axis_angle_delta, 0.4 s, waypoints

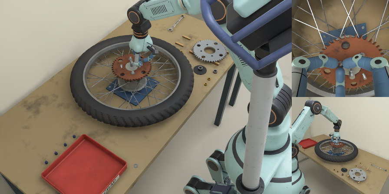R 511 33 162, 0 -1 -100, 63 78 -1, 11, tips 0 -14 133, 12 7 132, -11 6 133. Base. Camera -168 777 1083, 44 -49 -75, -76 -66 -1

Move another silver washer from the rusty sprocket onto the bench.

position: -9.9 11.2 1.5; rotation: 0.04 0.00 1.00 12.5; gripper: 0.0; thumb: 0.0 0.3 -0.1; index: -0.3 -0.2 -0.2; middle: 0.3 -0.2 -0.2
base: 0.0 0.0 0.0
